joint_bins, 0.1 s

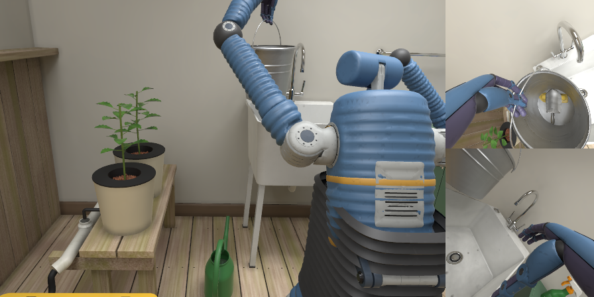R joints 93 44 -29 126 66 -91 35, 675 -179 1018, 35 19 -92, 80 44 40, 116, tips 15 -27 139, 23 111 142, 6 111 142, -11 112 137. L joints 158 32 -91 66 97 -115 51, 740 268 1316, -22 -7 -97, -91 -34 23, 0, tips 16 -56 140, 23 -62 140, 5 -40 142, -10 -46 137. Torso joints 95. Camera -955 563 1244, 94 -4 -33, -3 -100 3

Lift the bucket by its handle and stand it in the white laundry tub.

129 128 128 128 128 128 128 255 128 128 128 128 128 128 128 128 128 128 128 128 128 124 130 130 130 130 129 0 128 128 128 128 128 128 128 128 128 128 128 128 127
